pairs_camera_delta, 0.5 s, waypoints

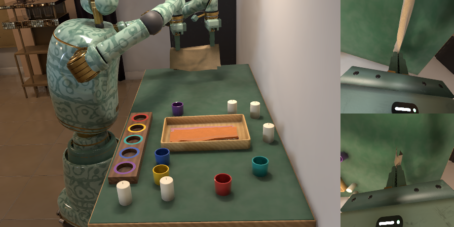R 36 -317 1700, 7 90 43, -11 -42 90, 2. L 202 -338 1712, 8 90 44, -10 -43 90, 2. Base. Camera 1467, -8 -90 -44

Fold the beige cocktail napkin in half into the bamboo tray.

R: position x=+0 y=+0 z=+0 | L: position x=+0 y=+0 z=+0 grip=+1 | base forward=+4 left=-34 turn_left=-0.8
